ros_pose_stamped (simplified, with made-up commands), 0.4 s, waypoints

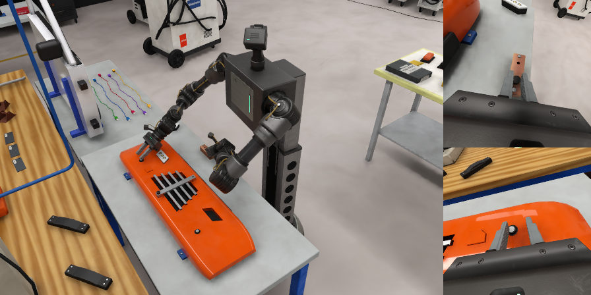R 616 -239 94, 83 10 -54, 13 -99 2, 36. L 253 -160 39, 11 -80 -59, -99 -13 0, 16. Base. Camera 850 1315 1344, -32 -71 -63, -89 45 -4
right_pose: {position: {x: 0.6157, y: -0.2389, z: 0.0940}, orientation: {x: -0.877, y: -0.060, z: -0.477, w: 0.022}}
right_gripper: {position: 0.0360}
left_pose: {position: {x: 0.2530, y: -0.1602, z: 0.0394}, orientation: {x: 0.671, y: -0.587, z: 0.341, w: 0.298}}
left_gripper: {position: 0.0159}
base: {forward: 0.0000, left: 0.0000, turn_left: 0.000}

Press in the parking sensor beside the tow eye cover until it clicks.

right_pose: {position: {x: 0.6139, y: -0.2470, z: 0.0720}, orientation: {x: -0.877, y: -0.065, z: -0.476, w: 0.017}}
left_pose: {position: {x: 0.2530, y: -0.1602, z: 0.0694}, orientation: {x: 0.671, y: -0.587, z: 0.341, w: 0.298}}
left_gripper: {position: 0.0000}
base: {forward: 0.0002, left: 0.0000, turn_left: -0.001}
